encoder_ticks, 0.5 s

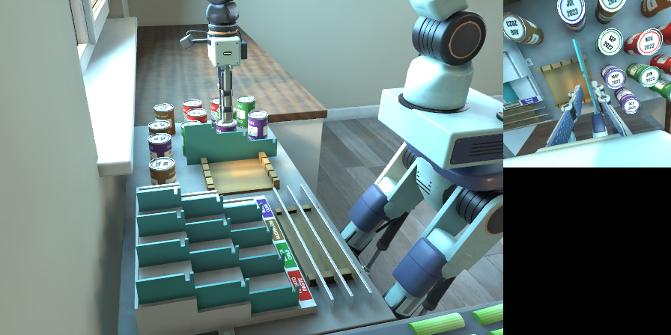R joints -3 30 -28 106 19 48 -35, 474 -161 922, -1 0 -100, -1 -100 0, 22. Torso joints 341. Base. Camera 635 792 1299, -20 -85 -48, -97 23 0
2019,2394,1725,3255,2262,2600,1651,22,341,0,0,2048

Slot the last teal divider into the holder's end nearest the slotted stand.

2039,2434,1749,3268,2286,2548,1631,22,341,0,0,2048
